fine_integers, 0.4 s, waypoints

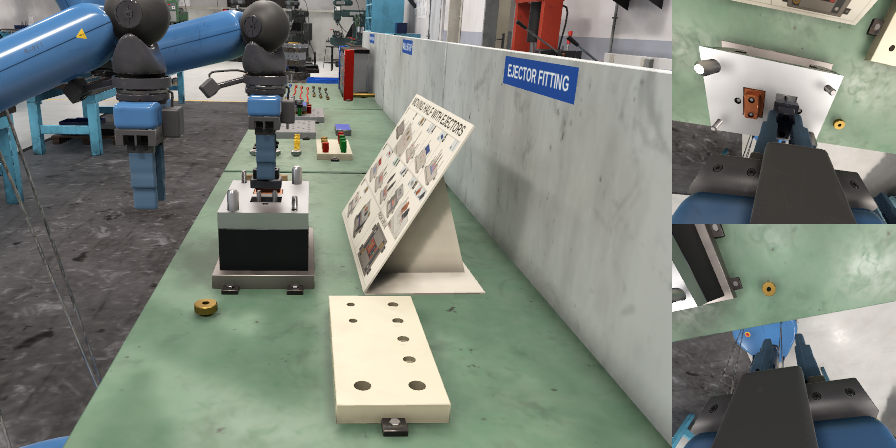R 385 -222 182, 0 0 -100, 0 -100 0, 31. L 523 -17 170, 0 0 -100, 0 -100 0, 21. Base. Camera 588 -1007 398, 5 95 -31, 100 -4 2
38499,-22153,18167,31390,-63,-30,3150,52289,-1718,17009,31413,-28,-43,2146,0,0,0

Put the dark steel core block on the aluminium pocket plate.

38498,-22137,18183,31392,-67,2,3150,52333,-1734,15799,31412,-39,-39,0,-7,9,2
